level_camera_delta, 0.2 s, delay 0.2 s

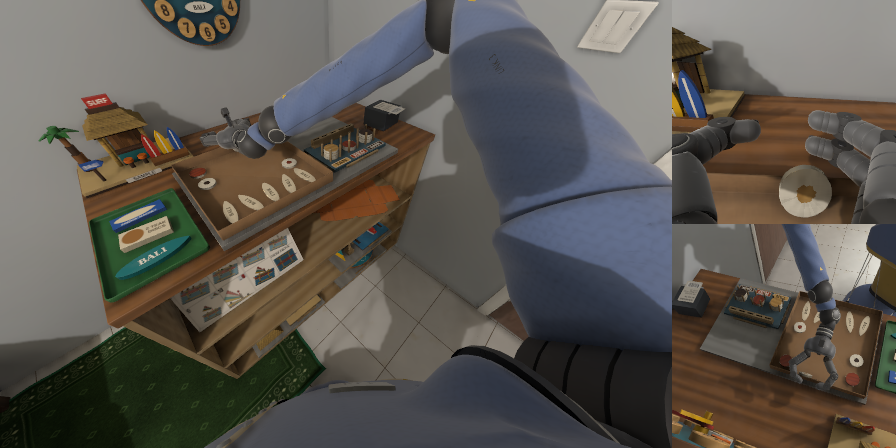R -399 369 769, -65 21 73, 75 0 66, 48, tips 0 -36 159, 15 34 160, -15 35 160. Base. Camera 454, 0 74 67, 100 0 0

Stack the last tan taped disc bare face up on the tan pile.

R510502470489500490501t500500500i500500500m500500500 B500500500
